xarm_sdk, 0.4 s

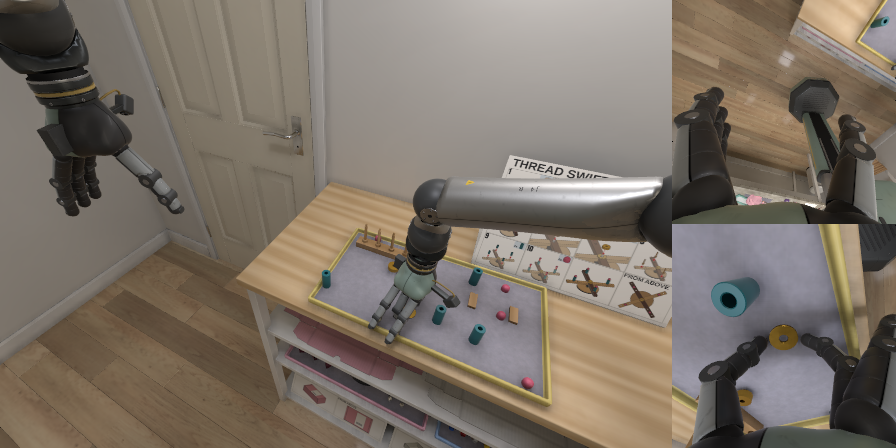R 567 -111 23, 0 0 -100, -75 66 0, 39, tips 0 -29 145, 23 101 131, 0 27 146, -23 103 129. L 470 368 355, 0 0 -100, 0 -100 0, 126, tips 0 76 145, 23 -74 147, 0 -74 147, -23 -74 147. Base. Camera 139 11 615, 77 9 -64, 11 -99 0
right.set_servo_cartesian([566.7, -110.6, 23.3, 180.0, 0.1, -131.4])
right.set_gripper_position(261)
right.move_thumb(0.0, -29.0, 144.6)
right.move_index(23.0, 101.0, 130.7)
right.move_middle(0.0, 27.4, 146.2)
right.move_ring(-23.0, 102.7, 129.0)
left.set_servo_cartesian([469.9, 367.5, 354.5, 179.9, 0.1, 0.0])
left.set_gripper_position(850)
left.move_thumb(0.0, 75.7, 144.9)
left.move_index(23.0, -74.1, 146.5)
left.move_middle(0.0, -74.1, 146.5)
left.move_ring(-23.0, -74.1, 146.5)
base.move(0.0, 0.0, 0.0)

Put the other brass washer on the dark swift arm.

right.set_servo_cartesian([566.2, -110.9, 19.6, 179.9, 0.0, -131.4])
right.set_gripper_position(107)
right.move_thumb(0.0, -20.4, 144.8)
right.move_index(23.0, 103.1, 129.4)
right.move_middle(0.0, 17.8, 146.2)
right.move_ring(-23.0, 102.6, 129.1)
left.set_servo_cartesian([470.0, 367.4, 354.7, 180.0, 0.1, 0.0])
